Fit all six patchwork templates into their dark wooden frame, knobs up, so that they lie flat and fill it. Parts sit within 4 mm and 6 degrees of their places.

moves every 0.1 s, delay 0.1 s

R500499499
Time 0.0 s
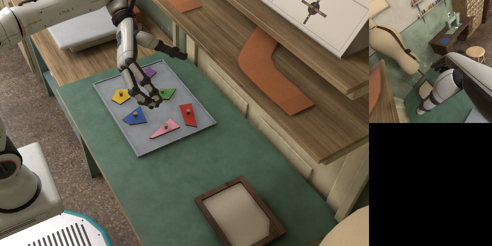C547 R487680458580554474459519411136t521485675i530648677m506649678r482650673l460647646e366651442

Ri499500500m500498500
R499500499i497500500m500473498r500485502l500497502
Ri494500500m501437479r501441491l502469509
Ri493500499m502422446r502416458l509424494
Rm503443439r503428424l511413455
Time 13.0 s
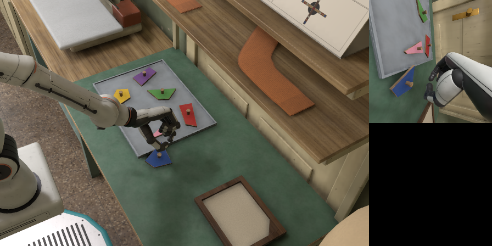C547 R487773475559575469547500588000t524549655i526576657m509561602r486558590l470556582e368651438

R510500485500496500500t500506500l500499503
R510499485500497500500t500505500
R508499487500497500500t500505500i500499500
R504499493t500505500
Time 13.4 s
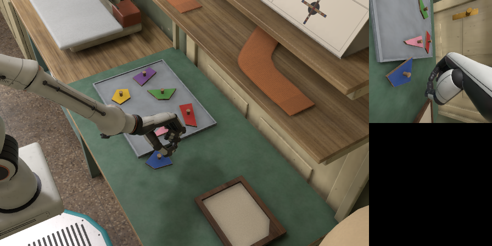C547 R491773470560575472543500590000t524555655i526575657m509561605r486557594l470555585e369651438

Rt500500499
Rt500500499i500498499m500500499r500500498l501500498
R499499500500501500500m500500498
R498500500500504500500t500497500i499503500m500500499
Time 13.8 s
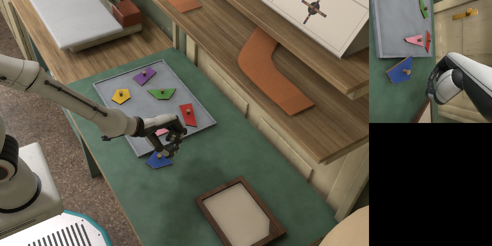C547 R492773469560575472542500591000t524556655i526575657m509561604r486557593l470555584e370651438

R496502501500506501500t500490501i498512500m499500501r500500501l500500501
R495502502501507501500t500485502i498517500
R494502501501508501500t500488500i498514500
R494502501500507501500
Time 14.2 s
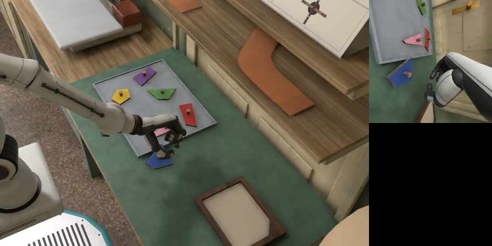C547 R490775469556576467552500586012t524543656i525590657m509561605r486557593l470555584e369651438

R494502501500507501500
R495502502501508501500
R495502502501509501500
R495503501501508501500
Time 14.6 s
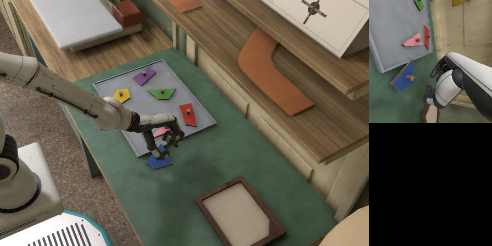C547 R488776469551577462560500580015t524541655i524593657m509561605r486557593l470555584e369651439

R494503501501508501500
R494503501501510501500
R492503502501512501500
R491505502501514501500
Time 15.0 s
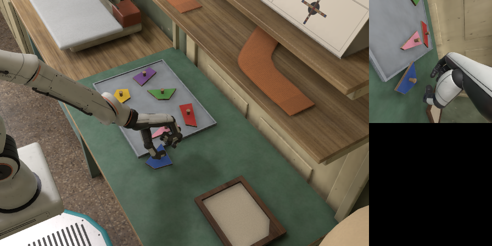C547 R485777470544579457571499570015t524541655i524593657m509561605r486557593l470555584e369651440

R490506502501516502500
R489506502502518502500
R489505503502517502500
R490505502501515501500
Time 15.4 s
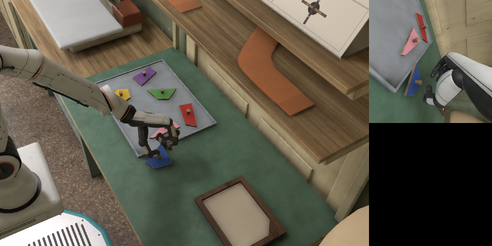C547 R480780470530581450586500551015t524541655i524593657m509561605r486557593l470555584e372652443

R493504501501512501500
R495502501501508501500
R497500500500504500500
hold
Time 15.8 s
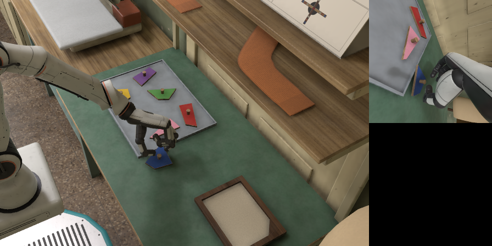C547 R476782471521583448593500537015t524541655i524593657m509561605r486557593l470555584e374652446

R500500500
hold
hold
hold
R500507499
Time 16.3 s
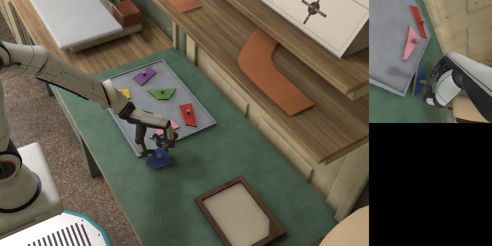C547 R476782471521582447593500536015t524541655i524593657m509561605r486557593l470555584e374652447

R500515498500501500500
R500518498
R500513500
R499508500
